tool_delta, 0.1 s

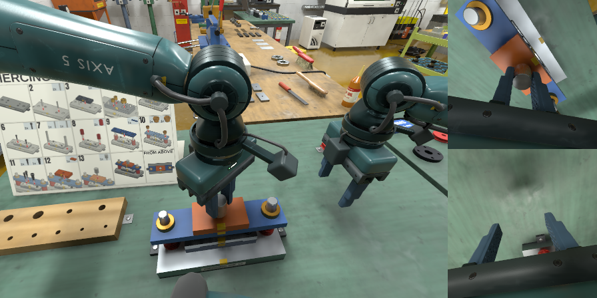R 223 319 265, 0 100 0, 14 0 -99, 66. L -7 290 204, -1 100 1, -67 1 -74, 25. Base. Head -8 40. Camera 428, 0 64 77, 100 0 0

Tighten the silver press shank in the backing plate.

R500500500 L501500500499500556475 B500500500 E501500
